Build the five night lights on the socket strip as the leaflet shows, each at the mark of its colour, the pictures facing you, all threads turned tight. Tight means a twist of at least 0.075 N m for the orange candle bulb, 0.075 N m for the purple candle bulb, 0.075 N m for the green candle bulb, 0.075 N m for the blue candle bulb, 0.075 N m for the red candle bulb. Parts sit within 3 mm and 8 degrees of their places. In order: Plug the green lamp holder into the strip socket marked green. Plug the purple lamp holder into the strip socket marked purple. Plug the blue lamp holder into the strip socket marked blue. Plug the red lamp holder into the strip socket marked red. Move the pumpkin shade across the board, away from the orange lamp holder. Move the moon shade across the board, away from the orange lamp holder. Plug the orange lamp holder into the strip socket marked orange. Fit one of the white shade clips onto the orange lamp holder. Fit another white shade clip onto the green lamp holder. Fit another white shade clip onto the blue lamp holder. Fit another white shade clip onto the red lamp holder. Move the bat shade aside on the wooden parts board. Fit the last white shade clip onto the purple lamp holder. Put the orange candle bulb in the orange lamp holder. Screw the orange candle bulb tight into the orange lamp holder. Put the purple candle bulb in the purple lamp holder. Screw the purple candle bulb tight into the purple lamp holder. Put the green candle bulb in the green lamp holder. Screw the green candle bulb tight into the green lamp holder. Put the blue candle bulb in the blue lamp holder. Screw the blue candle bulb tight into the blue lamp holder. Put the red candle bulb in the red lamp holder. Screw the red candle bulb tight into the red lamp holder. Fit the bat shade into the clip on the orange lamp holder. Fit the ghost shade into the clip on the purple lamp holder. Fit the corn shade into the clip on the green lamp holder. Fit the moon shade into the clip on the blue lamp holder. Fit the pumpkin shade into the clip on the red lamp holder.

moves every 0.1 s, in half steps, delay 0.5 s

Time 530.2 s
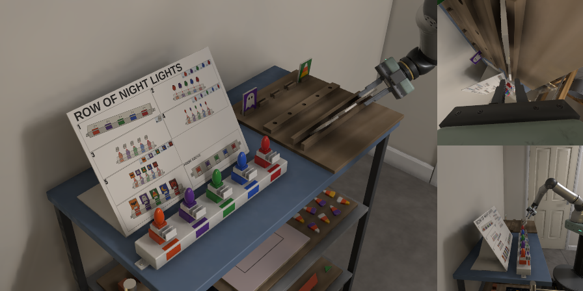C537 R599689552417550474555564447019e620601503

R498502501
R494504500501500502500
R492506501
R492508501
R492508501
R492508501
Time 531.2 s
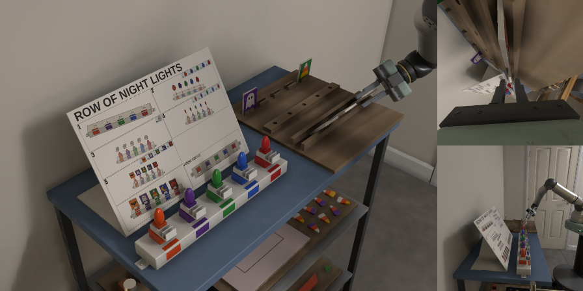C537 R598690552417549474554565447019e620602505

R492508501
R492506501
R492506501
R492508501
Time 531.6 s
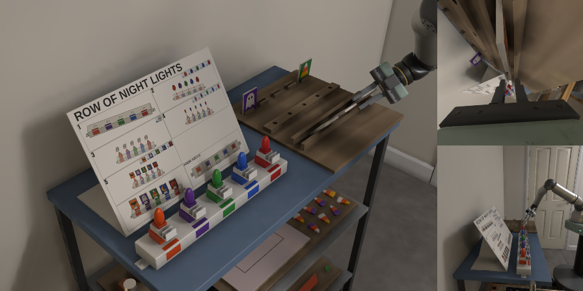C537 R596692552417549474554565447019e619603505

R492508501
R492506501
R494506500
hold
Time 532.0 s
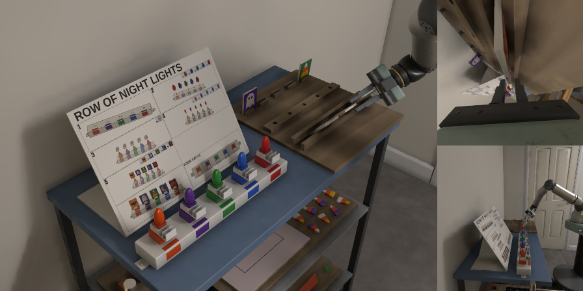C537 R594694552417549474554565447019e618604505

hold
R500500500500500500481
hold
hold
